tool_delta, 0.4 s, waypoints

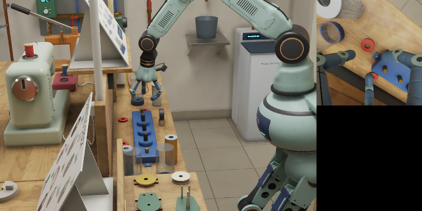R -68 703 1848, -10 99 14, 13 15 -98, 54, tips 0 -37 140, 29 17 135, -29 17 136. Base. Camera 747, -1 37 93, 100 2 0

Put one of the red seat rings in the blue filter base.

R500497506495503508495t500506495i497499498m503499498 B500500500
